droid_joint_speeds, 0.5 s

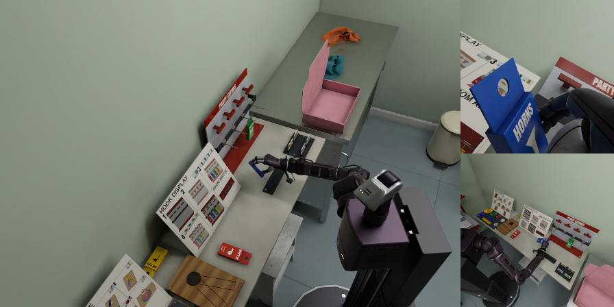R joints -36 37 36 91 -4 17 60, 365 -532 121, 81 -11 -58, 55 -25 80, 51, tips 12 7 104, 20 70 106, 5 70 105, -8 35 48, -18 34 44. Torso joints 782. Base. Camera 445 608 1527, 2 -66 -75, -100 4 -6

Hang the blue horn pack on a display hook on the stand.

[0.34, -0.40, 0.26, 0.23, 0.23, -0.84, 0.15, 0.56, 0.000, 0.000, 0.000, 0.000, 0.000, 0.000, 0.000, 0.000, 0.000, 0.000, 0.000, 0.000, 0.000, 0.000, 0.000, 0.000, 0.000, 0.000, 0.000]
